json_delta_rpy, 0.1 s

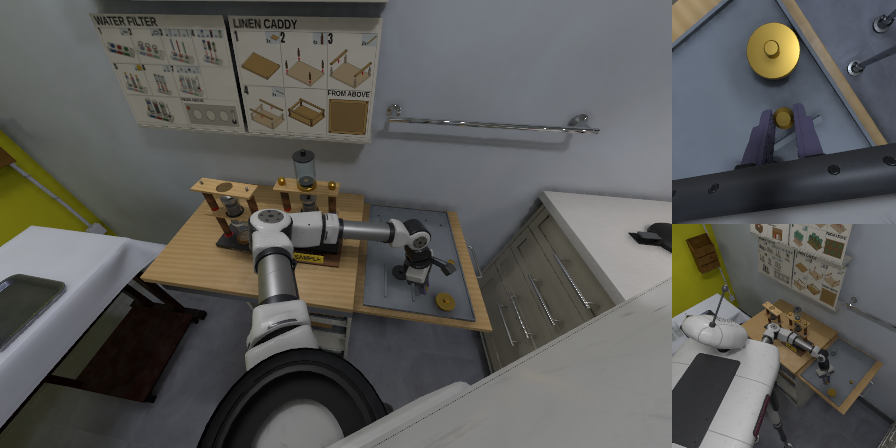R 459 -410 17, -30 -24 -92, -62 79 0, 21. Base. Head -21 47. Camera 244 -29 672, 64 -24 -73, -36 -93 0

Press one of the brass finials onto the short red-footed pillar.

{"arm": {"position": {"x": 7.4, "y": 13.0, "z": 13.6}, "rotation": {"roll": 0.1, "pitch": 0.2, "yaw": 1.0}, "grip": 0.00}}
